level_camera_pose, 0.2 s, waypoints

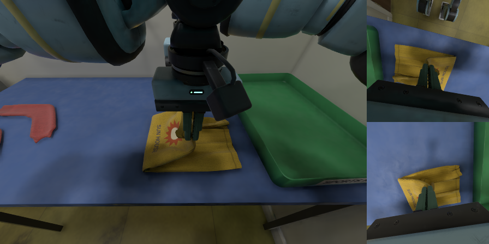R 15 194 321, 0 100 0, 100 0 2, 2. L 16 197 166, 0 100 -1, -100 0 0, 4. Base. Head 0 45. Camera 331, 0 71 71, 100 0 0
R504548330500600500600500502002 L504549292500600499400500500004 B500500500 E500500

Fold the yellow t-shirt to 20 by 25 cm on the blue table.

R508552330500600500600500502000 L508553292500600499400500500000 E499500
